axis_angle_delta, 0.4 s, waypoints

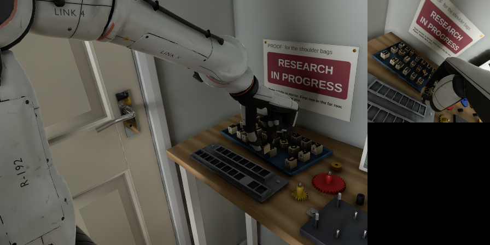R 561 -215 78, -1 0 -100, 81 -58 -1, 7, tips 21 46 176, 23 86 178, 9 62 93, -14 58 82, -31 58 74. Camera -93 -308 494, 80 39 -45, 36 -92 -15

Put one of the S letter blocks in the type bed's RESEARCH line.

position: -2.4 3.4 -0.8; rotation: 0.03 -0.03 1.00 2.9; gripper: 0.0; thumb: 0.1 1.2 -0.3; index: 0.2 -1.2 -0.3; middle: 0.0 0.0 -0.3; ring: 0.0 0.2 -0.3; little: 0.0 0.0 -0.1
